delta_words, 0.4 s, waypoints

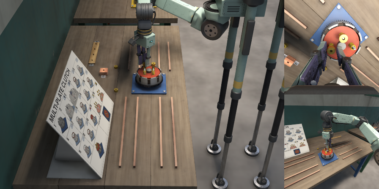R 2 937 1492, 0 100 0, 65 0 -76, 23. Base. Camera 1052, -1 60 80, 100 1 0

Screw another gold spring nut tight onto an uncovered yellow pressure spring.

R away 1 ccw 53
